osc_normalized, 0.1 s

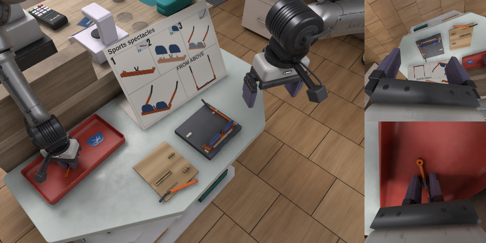R 284 -551 18, 0 0 -100, -36 -93 0, 20. L 449 -15 340, 0 0 -100, 0 -100 0, 94. Base. Camera 801 -312 807, -58 15 -80, 28 96 -2

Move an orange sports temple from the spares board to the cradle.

[-0.001, 0.000, 0.087, 0.000, 0.000, 0.000, 0.57, 0.003, -0.031, -0.031, -0.044, -0.002, -0.056, -0.15, 0.000, 0.000, 0.000]
